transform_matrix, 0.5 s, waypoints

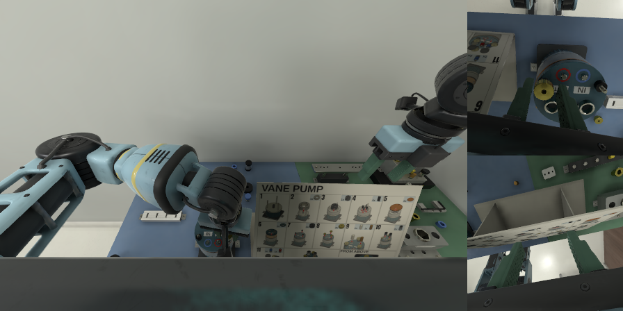R 324 -330 321, 0 0 -100, -1 -100 0, 60. L 252 17 158, 0 -1 -100, 19 98 -1, 33. Base. Head 0 46. Camera 93 0 623, 70 0 -72, 0 -100 0
right matrix: 1.000 -0.012 -0.003 0.324 -0.012 -1.000 0.002 -0.330 -0.003 -0.002 -1.000 0.321; gripper: 0.060
left matrix: -0.982 0.187 0.001 0.252 0.187 0.982 -0.007 0.017 -0.003 -0.007 -1.000 0.158; gripper: 0.033
base: 0.000 0.000 0.000
head: 0.000 0.800

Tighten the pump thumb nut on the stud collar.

left matrix: -0.985 0.170 0.001 0.252 0.170 0.985 -0.007 0.017 -0.002 -0.007 -1.000 0.158; gripper: 0.021
